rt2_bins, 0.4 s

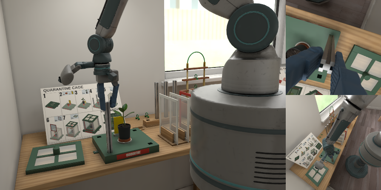R 265 474 234, 1 0 -100, -43 90 0, 19. Base. Camera -646 294 477, 98 3 -21, 2 -100 -3

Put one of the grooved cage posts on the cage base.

0 127 128 128 128 128 128 161 128 128 128
